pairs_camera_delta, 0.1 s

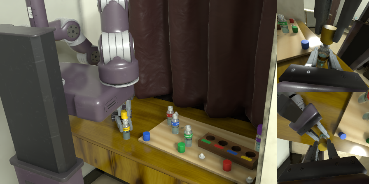R -61 89 1340, 6 91 41, 98 2 -21, 29. L -56 158 1368, 27 62 -74, -96 16 -22, 33. Base. Camera 770, -6 -91 -42

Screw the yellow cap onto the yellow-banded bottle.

R: position x=+0 y=+3 z=+2 rotation rx=+0.3 ry=-0.2 rz=-0.1 grip=-5 | L: position x=+0 y=+0 z=+0 grip=-3 | base forward=+0 left=+0 turn_left=+0.0
